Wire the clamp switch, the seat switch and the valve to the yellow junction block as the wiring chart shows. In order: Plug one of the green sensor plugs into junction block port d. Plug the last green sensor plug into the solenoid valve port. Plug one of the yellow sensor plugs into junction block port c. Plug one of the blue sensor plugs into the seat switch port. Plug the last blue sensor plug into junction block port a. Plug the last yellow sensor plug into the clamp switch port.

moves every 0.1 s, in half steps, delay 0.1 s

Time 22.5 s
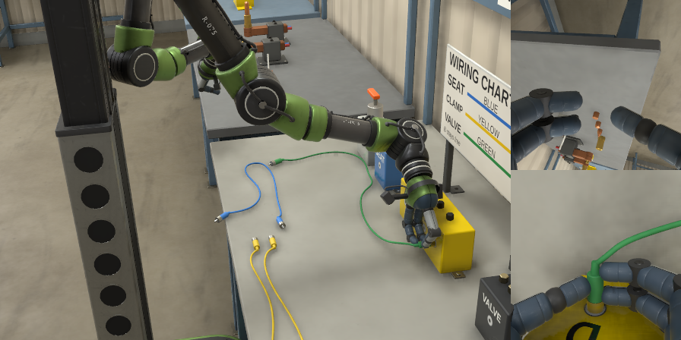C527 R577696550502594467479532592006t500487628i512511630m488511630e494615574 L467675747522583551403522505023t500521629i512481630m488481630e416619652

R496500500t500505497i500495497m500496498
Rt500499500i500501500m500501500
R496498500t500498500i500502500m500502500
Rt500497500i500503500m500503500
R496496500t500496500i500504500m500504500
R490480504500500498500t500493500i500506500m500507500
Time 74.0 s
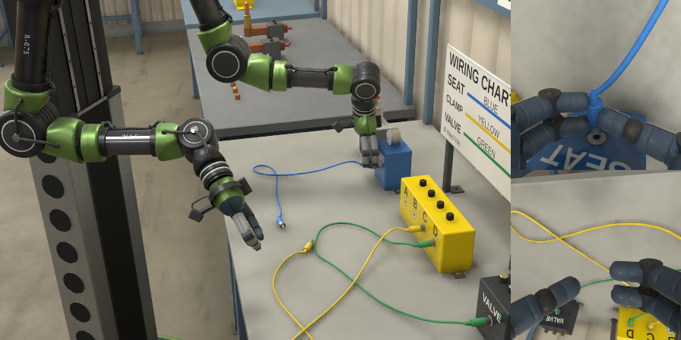C527 R491675526545588483491524597024t500479630i512519630m488520630e380620562 L563694645506594467498534594005t500510626i512487630m488488631e477621658

L478500498
L472500498500500500500
L470498496
L474496498
L482496498
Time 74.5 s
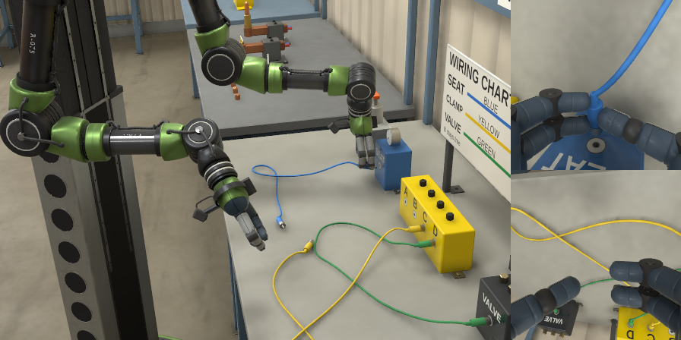C527 R492675527544588483491524597024t500479630i512519630m488520630e380620562 L560695644506594467498534594004t500510626i512487630m488488631e472622658

hold
hold
hold
hold
hold
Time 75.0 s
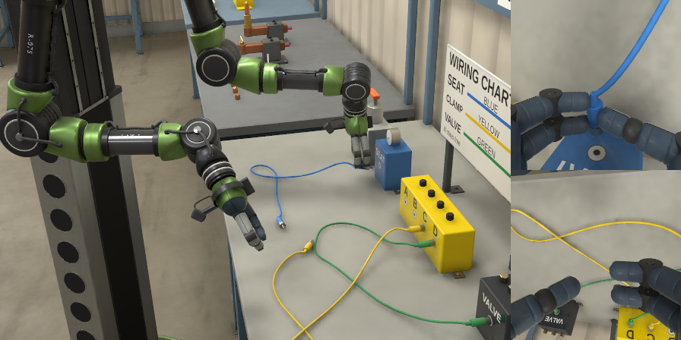C527 R492675526544588483491524597024t500479630i512519630m488520630e380620562 L558695644507594467498534594004t500509626i512487630m488488631e470623658

L496498500
hold
hold
L498498500
L498498500
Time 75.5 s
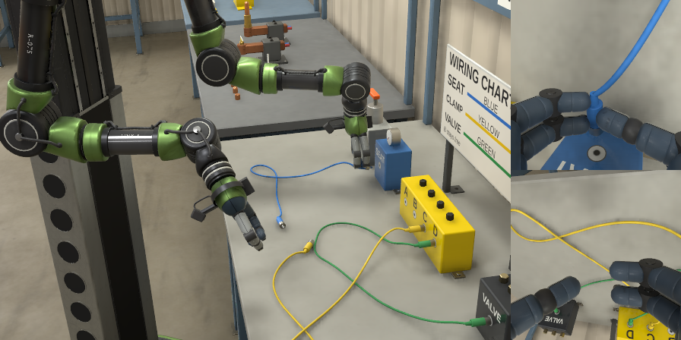C527 R492675526544588483491524597024t500479630i512519630m488520630e380620562 L557694644507594467498534594004t500509626i512487630m488488631e470623659

hold
hold
L474496496
L450494492502500500500t500490494i500513492
L422498488508500502500
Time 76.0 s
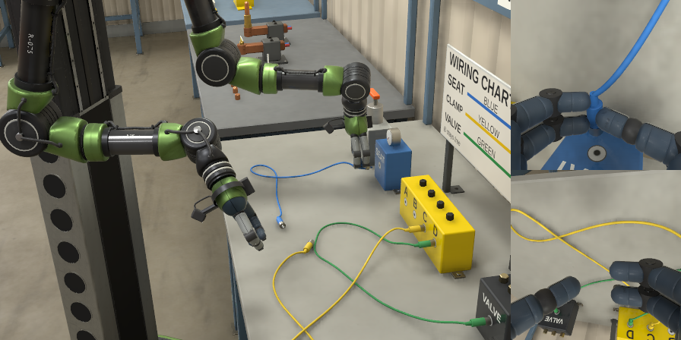C527 R492675526544588483491524597024t500479630i512519630m488520630e380620562 L557694644507594467498534594003t500509626i512487630m488488631e469623659

L408504486516500504500
L410514486528500506500
L422522486536500508500
L438528488540500508500
L448534488536500508500
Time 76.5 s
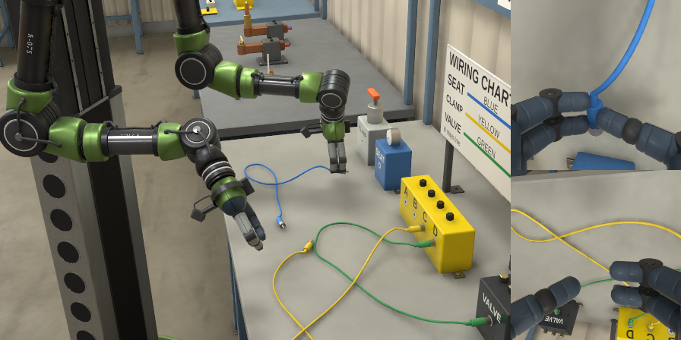C527 R492675526544588483491524597024t500479630i512519630m488520630e380620562 L540696641504598480497521598004t500509626i512487630m488488631e457625659

L462540492528500506500
L474546496520500504500
L486542498
L492534500t500492496i500511494m500510494
L496520500t500497498i500504498m500503498
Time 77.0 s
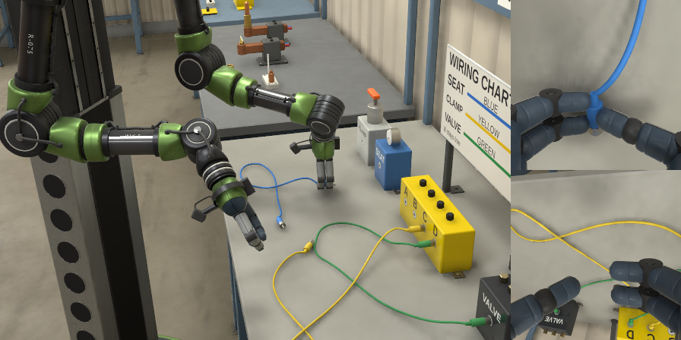C527 R492675526544588483491524597024t500479630i512519630m488520630e380620562 L533704640500600499497501600004t500509626i512487630m488488631e458624658

Lt500501500i500499500m500499500
Lt500502500i500498499m500498500
Lt500504500i500497499m500496500
Lt500505500i500496499m500495500
Lt500509502i500494500m500493500
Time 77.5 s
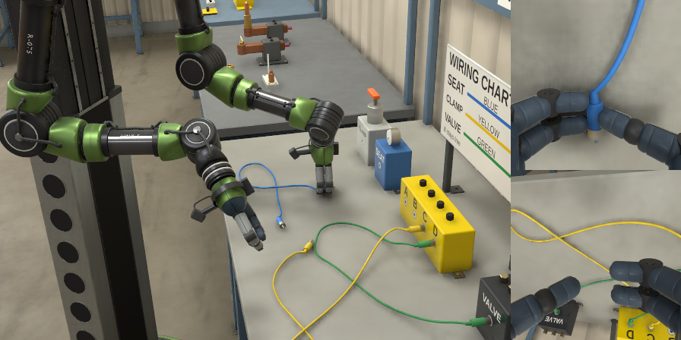C527 R492675526544588483491524597024t500479630i512519630m488520630e380620562 L532707640500600500497500600008t500511626i512485630m488486631e459624657

Lt500508503i500496501m500495500
hold
hold
L498496502
L498474502500500496500t500501501
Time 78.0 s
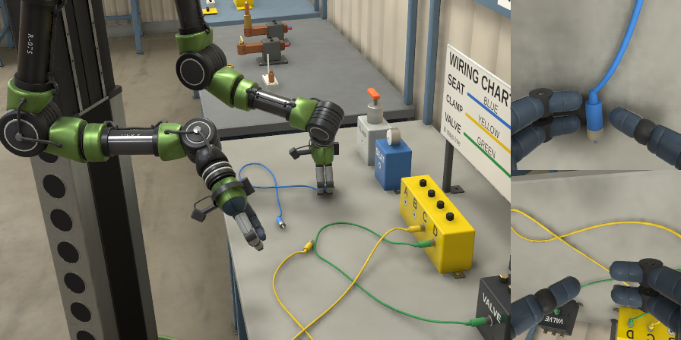C527 R492675526544588483491524597024t500479630i512519630m488520630e380620562 L533707640500600500497500600023t500520629i512480631m488480631e459624657

L494452502498500490500
L486440504494500478500
L478444506490500466500
L474456508488500456500
L474464508488500454500
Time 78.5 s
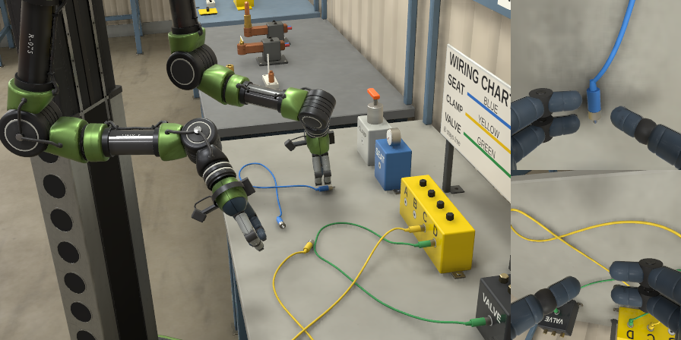C527 R492675526544588483491524597024t500479630i512519630m488520630e380620562 L531699640510599497497503600024t500521630i512480631m488480631e450625661

L476470508490500456500
L480474506490500462500
L482480506492500468500
L486486504494500476500
L490492502496500484500
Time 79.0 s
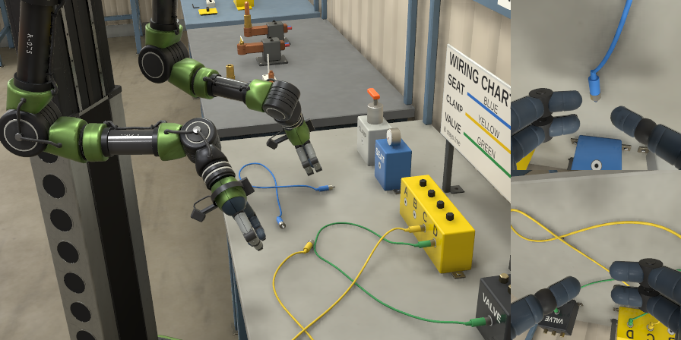C527 R492675526544588483491524597024t500479630i512519630m488520630e380620562 L528693642538592490499511599024t500521630i512480631m488480631e433623671

hold
hold
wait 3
L500500502
L502500502
hold
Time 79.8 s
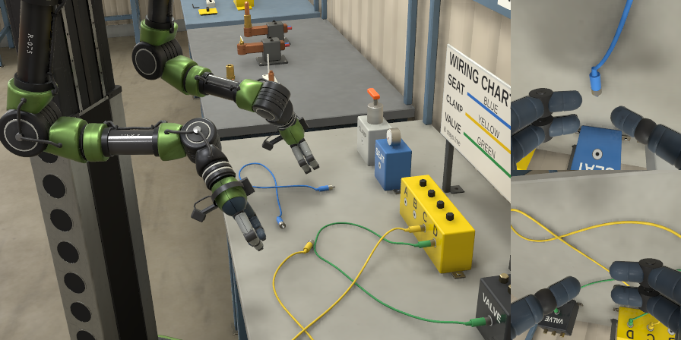C527 R492675526544588483491524597024t500479630i512519630m488520630e380620562 L527692642545589489500513599024t500521630i512480631m488480631e429622674

hold
hold
L504506498500498510500
L510512496502494522500
L518520494504490532500
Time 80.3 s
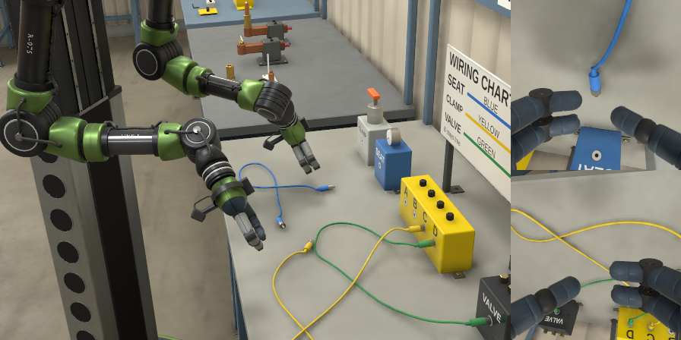C527 R492675526544588483491524597024t500479630i512519630m488520630e380620562 L527692642543590489499513599024t500521630i512480631m488480631e430622673

L522526492506488536500
L524528490506488538500
L522530490506486540500
L520532492506488538500
L516534494506490534500
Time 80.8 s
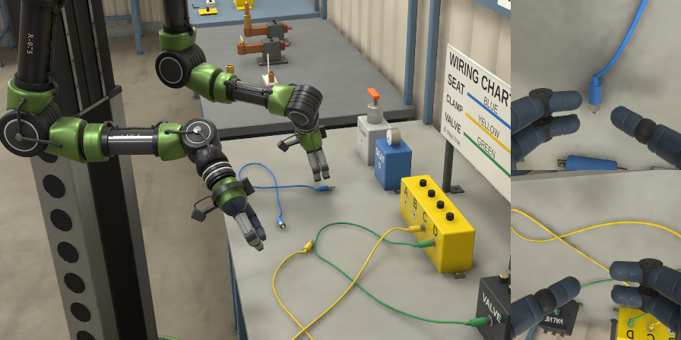C527 R492675526544588483491524597024t500479630i512519630m488520630e380620562 L531698640519598495488507599024t500521630i512480631m488480631e445625664

L510538498506494526500
L506540498504496520500
L502536500504498514500
L500528500502498510500
L498516500
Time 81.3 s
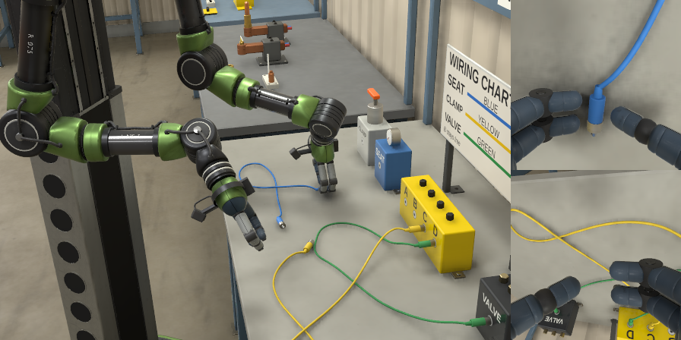C527 R492675526544588483491524597024t500479630i512519630m488520630e380620562 L533706639502600499483501599024t500521630i512480631m488480631e459624657

L498508500
hold
Lt500496500i500505500m500505500
Lt500495500
Lt500495500i500505500m500506500
